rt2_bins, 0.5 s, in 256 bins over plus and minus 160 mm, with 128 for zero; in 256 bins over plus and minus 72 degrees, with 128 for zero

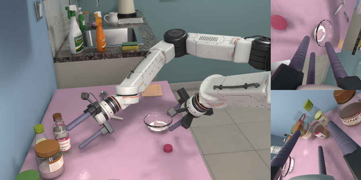R 848 -251 70, 91 23 -34, 24 -97 0, 88. L 488 -191 64, 26 -66 -71, 26 -66 71, 53. Camera 907 662 615, -28 -87 -40, -94 33 -6

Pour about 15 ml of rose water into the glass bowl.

0 158 135 115 128 128 128 91 135 112 110 128 128 128 189
